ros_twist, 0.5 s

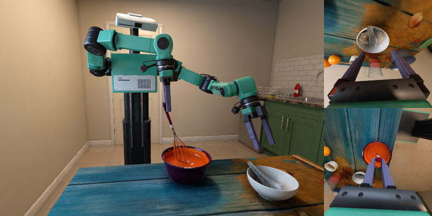R 445 136 291, 0 8 -100, -100 0 0, 17. L 537 479 169, 42 16 -89, -36 93 0, 80. Camera 1053 35 398, -98 12 -17, 13 99 0

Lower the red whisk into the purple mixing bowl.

right_twist: {linear: {x: 0.001, y: -0.041, z: -0.123}, angular: {x: 0.43, y: 0.00, z: 0.00}}
right_gripper: {position: 0.000}
left_twist: {linear: {x: 0.000, y: 0.000, z: 0.000}, angular: {x: 0.00, y: 0.00, z: 0.00}}
left_gripper: {position: 0.080}
